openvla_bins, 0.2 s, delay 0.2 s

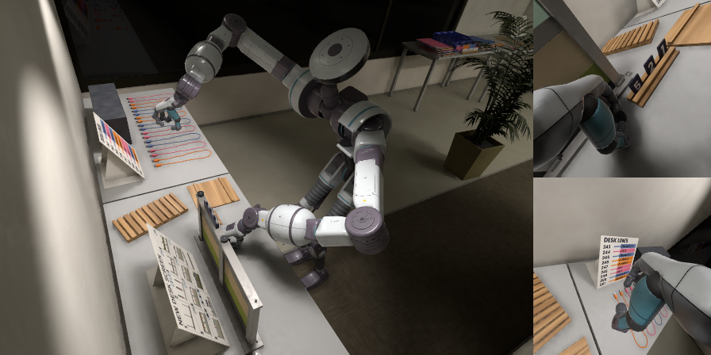R -454 -228 1491, -8 78 62, -91 -32 28, 24, tips 24 27 134, 25 89 135, 9 54 92. L -174 305 1429, -9 77 63, 100 9 3, 10, tips 24 -35 133, 26 -78 135, 9 -54 88. Base. Camera 1150, 8 -77 -63

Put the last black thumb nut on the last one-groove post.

128 128 128 128 128 128 53 128 128 128 128 128 128 128 128 128 131 100 105 128 128 128 0 128 128 128 128 128 128 128 128 126 128 128 128
